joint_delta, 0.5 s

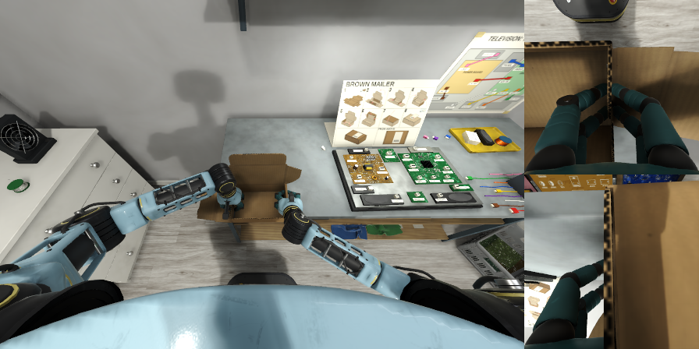R joints 2 28 -55 110 -28 -65 -21, 438 -101 36, 76 -2 -65, 2 100 0, 3, tips 19 -6 129, 19 14 128, -19 15 130, -19 -4 129. L joints 38 34 -70 100 44 -83 -31, 412 113 20, 7 -1 -100, 3 100 -1, 0, tips 19 5 131, 19 -10 131, -19 -7 131, -19 8 131. Torso joints 760. Base. Head 0 56. Camera 122 0 668, 56 0 -83, 0 -100 0

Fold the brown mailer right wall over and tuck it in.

R497492497466479525523497t500507497i500494498m500487495r500511494 L498498498494497505499500t501497499i500508497m500508497r500492497 B500500500 E499500
